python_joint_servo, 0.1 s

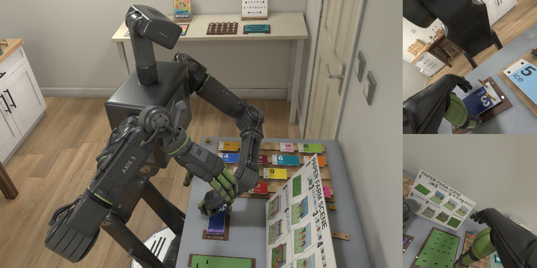R joints 120 86 -70 137 100 -100 52, 302 -308 420, 0 0 -100, 100 0 0, 96, tips 15 -12 123, 21 106 124, 4 106 125, -13 107 122, -28 104 102. L joints 54 2 -88 87 90 -87 -87, 241 -81 33, 1 1 -100, 98 17 2, 64, tips 15 -7 125, 23 -86 125, 6 -87 125, -10 -41 62, -22 -39 56. Torso joints 473. Base. Camera 506 -874 1069, -27 73 -63, 95 30 -7
right.servo_j([2.095, 1.501, -1.214, 2.390, 1.738, -1.738, 0.900])
right.gripper.move(0.096)
right.move_thumb(0.015, -0.012, 0.123)
right.move_index(0.021, 0.106, 0.124)
right.move_middle(0.004, 0.106, 0.125)
right.move_ring(-0.013, 0.107, 0.122)
right.move_little(-0.028, 0.104, 0.102)
left.servo_j([0.946, 0.040, -1.528, 1.525, 1.575, -1.516, -1.512])
left.gripper.move(0.064)
left.move_thumb(0.015, -0.007, 0.125)
left.move_index(0.023, -0.086, 0.125)
left.move_middle(0.006, -0.087, 0.125)
left.move_ring(-0.010, -0.041, 0.062)
left.move_little(-0.022, -0.039, 0.056)
torso.move(0.473)
base.move(0.000, 0.000, 0.000)

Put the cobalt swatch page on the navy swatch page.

left.servo_j([0.993, 0.048, -1.515, 1.579, 1.620, -1.526, -1.455])
left.gripper.move(0.065)
left.move_ring(-0.010, -0.040, 0.065)
left.move_little(-0.021, -0.039, 0.058)
